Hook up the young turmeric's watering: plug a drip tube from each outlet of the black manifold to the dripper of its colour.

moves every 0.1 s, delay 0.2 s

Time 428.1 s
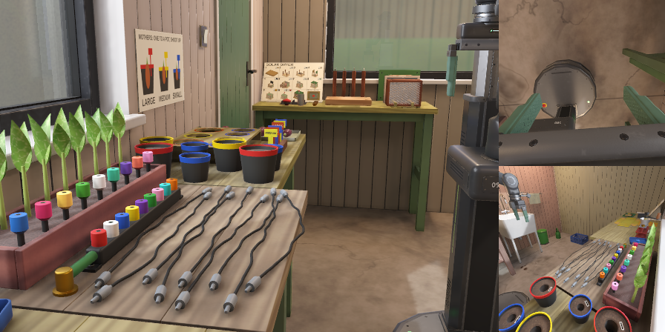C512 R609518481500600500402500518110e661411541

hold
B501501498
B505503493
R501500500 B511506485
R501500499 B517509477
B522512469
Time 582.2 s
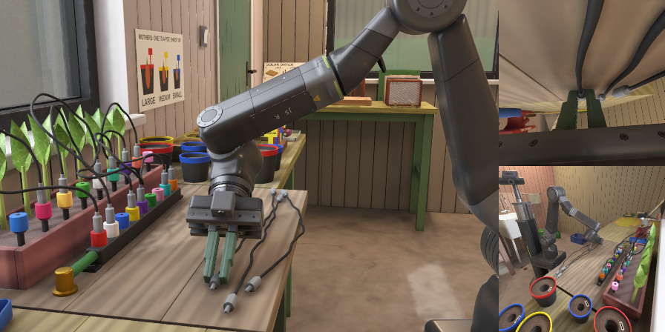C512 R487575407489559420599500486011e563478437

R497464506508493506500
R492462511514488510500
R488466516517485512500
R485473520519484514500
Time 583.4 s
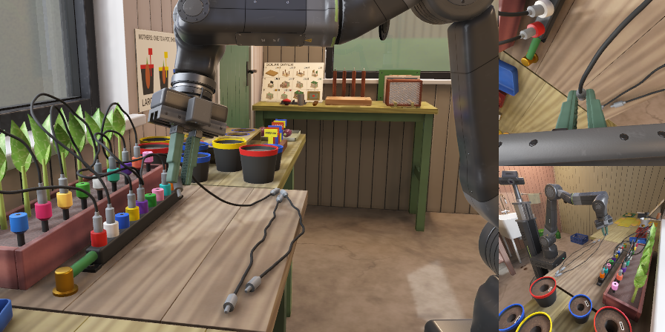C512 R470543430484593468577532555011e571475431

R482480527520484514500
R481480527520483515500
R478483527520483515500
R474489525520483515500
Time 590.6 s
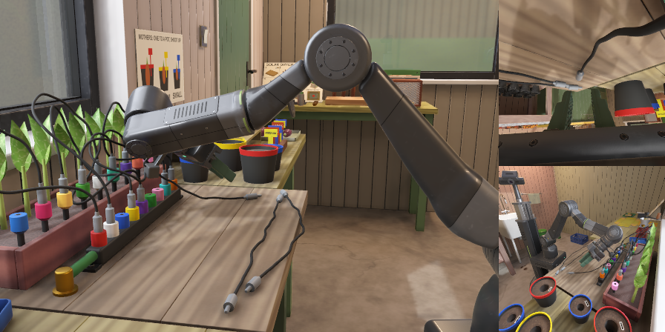C512 R489565506562563546441500580024e534500448

R501500499
hold
R502499500500501501500
R505501502499502503500
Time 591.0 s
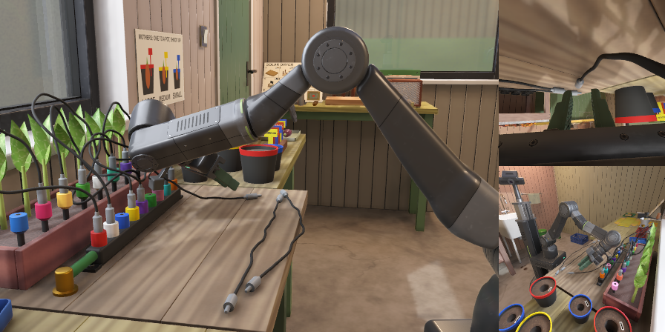C512 R490567506562563547440500580024e534500448

R509502504497504505500
R511503506496506506500
R512503506495508507500
R513504507495509509500
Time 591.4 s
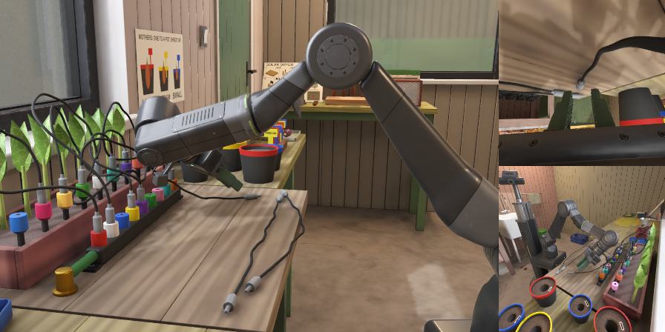C512 R493569508560569539446499584024e536498450

R513504507495508510500
R513504507495508509500
R512505506496507507500
R509508504497504504500
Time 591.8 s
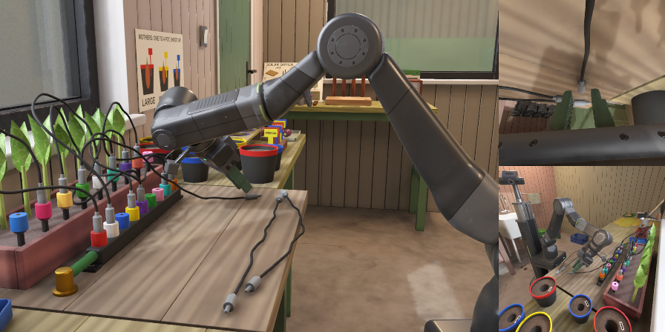C512 R498570511555579528456499590024e542494454

R505511501
R503510500
R502506500
R501502500
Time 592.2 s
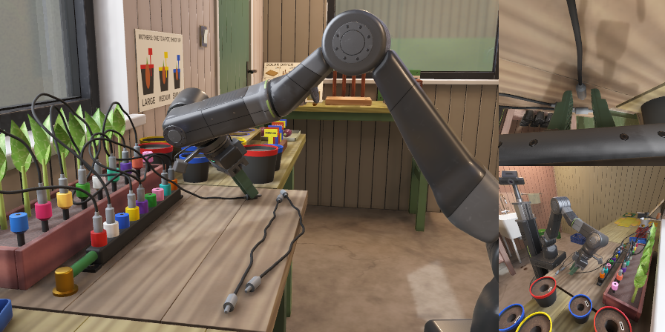C512 R500575513553581524459500591024e543494456

hold
R501499499500500500476
R501499499
hold
hold
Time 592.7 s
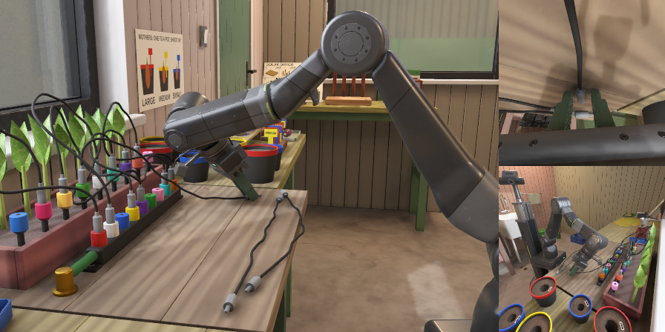C512 R501576513553581523459500591024e543494456

hold
hold
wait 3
R501488499500500501500
R500477498500501504500
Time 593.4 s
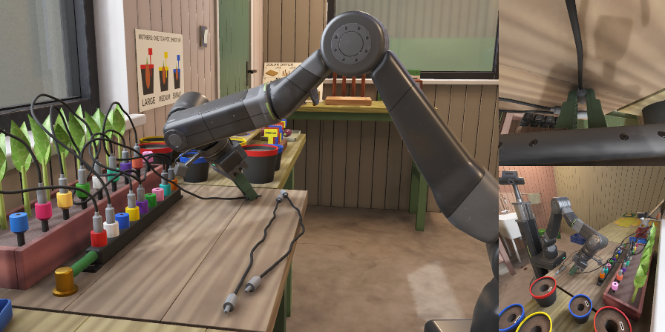C512 R501576513553581523459500591011e543494456

R497470495498503511500
R493470492496504519500
R487474487496505524500
R482481482495506526500
